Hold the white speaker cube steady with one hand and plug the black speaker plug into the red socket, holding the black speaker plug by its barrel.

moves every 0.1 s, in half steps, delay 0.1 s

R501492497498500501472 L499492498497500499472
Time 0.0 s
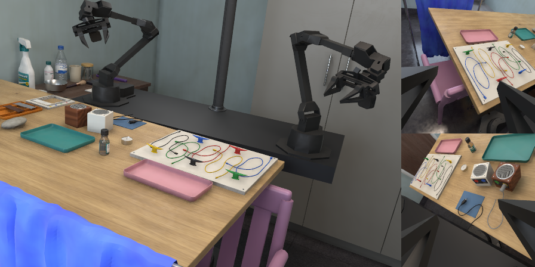C520 R402562650540564435409532475066 L606564540419546464455491589066

R502496495501496502500 L481494503492504498500
R504502491507492505500 L454500511485510494500
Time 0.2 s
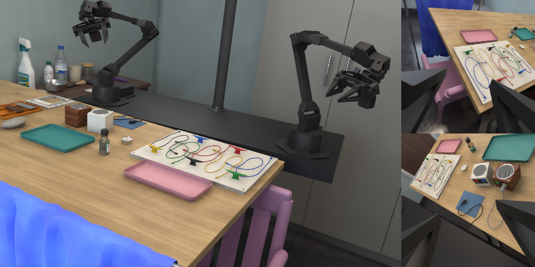C520 R402562650540564435409532476045 L606564540419546464455491589038

R511512487515484510500 L416506521476520490500
R518520483520476516500 L385510531468530488500
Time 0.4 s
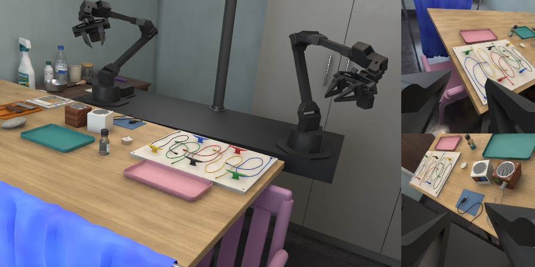C520 R402563649541566438409533475038 L603564541419547464457495590038

R523528479525468521500 L369512535463534486500
R525534475528464526500 L363516538461536487500
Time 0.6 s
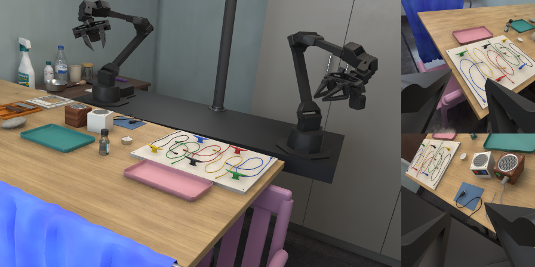C520 R405567648543574448410531469038 L591566544418547468467506594038

R528536471527462529500 L363518538461534487500
R529538469526458531500 L365518537461534487500
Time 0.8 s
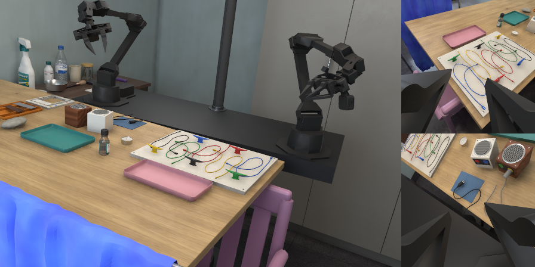C520 R406570647543579457411529464038 L583568546417547471475514596038

R529538469525456534500 L363516538462534489500
R529538469524454537500 L363516538463534490500
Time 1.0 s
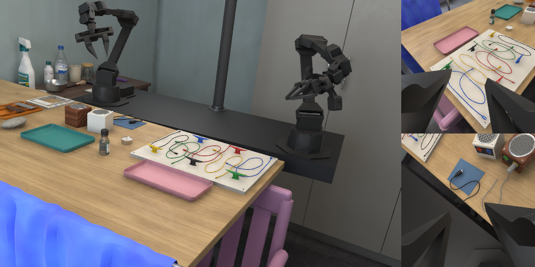C520 R409575645540587472415524454038 L570570549416548475488527595038

R530536468521452539500 L361518537463534490500
R532534467519450540500 L357518534461534491500
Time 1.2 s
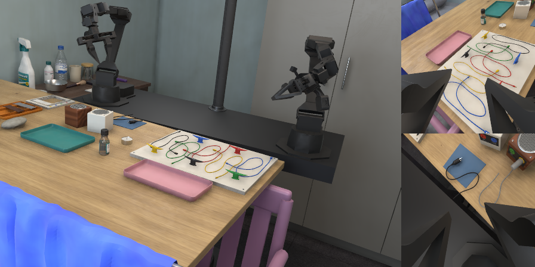C520 R411578643535591481418520447038 L561571552415549478495534594038

R534532466517446541500 L355516531459534492500
R536532465516444542500 L356510528460534494500
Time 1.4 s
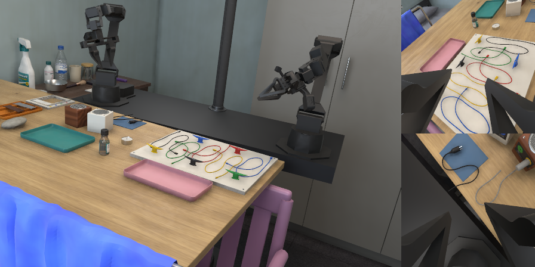C520 R414582641525597493426515434038 L547575556415549483509546589038

R538532461511442542500 L355504526460534497500
R539532458508440541500 L353504527460534497500
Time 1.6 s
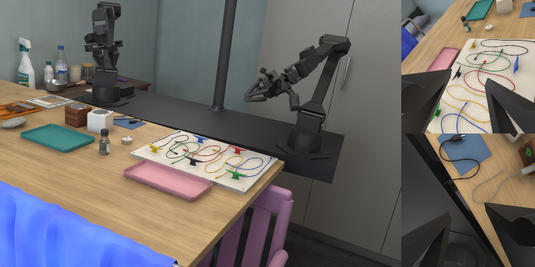C520 R416585639517599500433511426038 L539576557415550485516552584038

R542532457505440543500 L354508529461534499500
R545532453502440542500 L356510532461534499500
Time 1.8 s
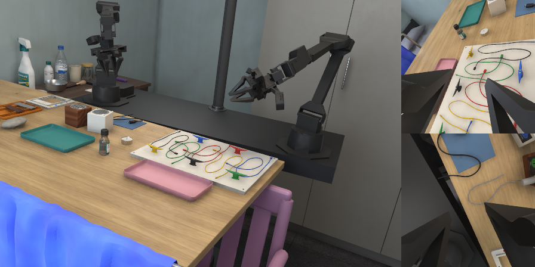C520 R420589635502600506449506414038 L525579561414550489528562573038

R551534452500438541500 L357512534462534500500
R555534450497436540500 L358514536460534501500
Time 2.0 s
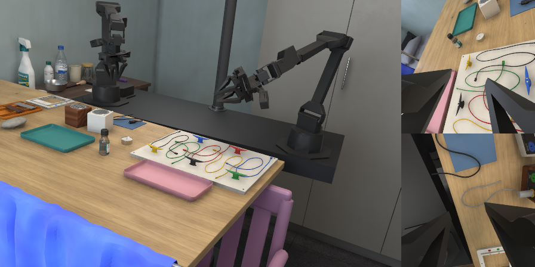C520 R423592633492599507459503409038 L517580563414551492534567566038

R557534451496434539500 L357516534461536503500
R560534451493434538500 L356516532461534503500
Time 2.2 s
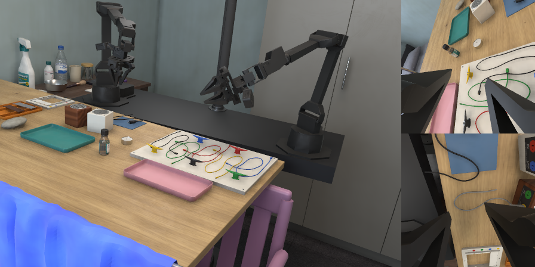C520 R428597629477597504480500402038 L504584566414551496542575551038

R562534451492434536500 L355516531463534504500
R565536451490432535500 L353516532462534505500
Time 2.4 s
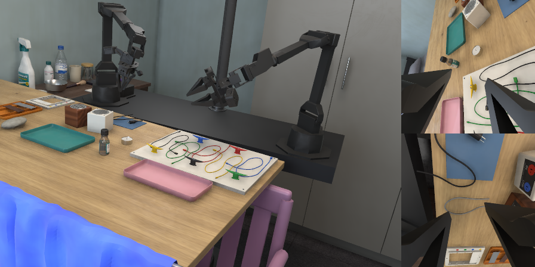C520 R431599627469595500494498400038 L495586568414551499546578542038

R567538455490432535500 L354514536462536505500
R567544459489432533500 L353512539461538508500
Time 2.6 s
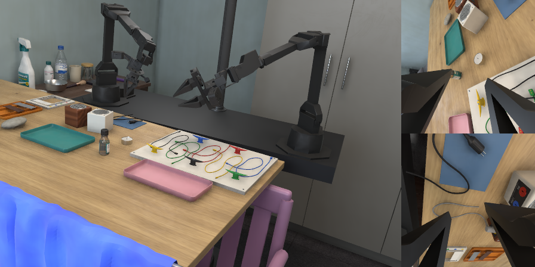C520 R436603624460592492513497401038 L484589571414551502549582529038

R565548465489432533500 L355510542461538508500
R563554468488430532500 L357510543461538508500
